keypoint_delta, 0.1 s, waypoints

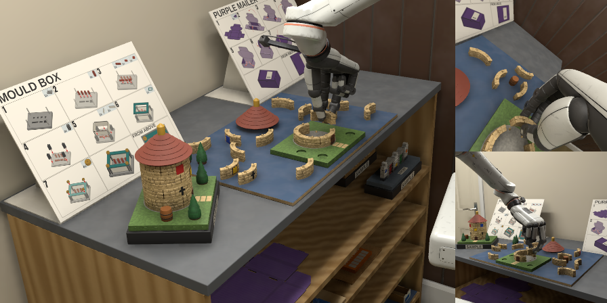R 202 629 1523, 0 100 0, 57 0 82, 5, tips 21 53 176, 34 79 178, 8 80 178, -14 61 79, -31 60 72. Base. Camera 708, -3 43 90, 100 6 0

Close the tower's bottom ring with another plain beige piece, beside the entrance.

R500506499501501504496501495t502512496i499494498m500495498r500500500l501500500 B500500500
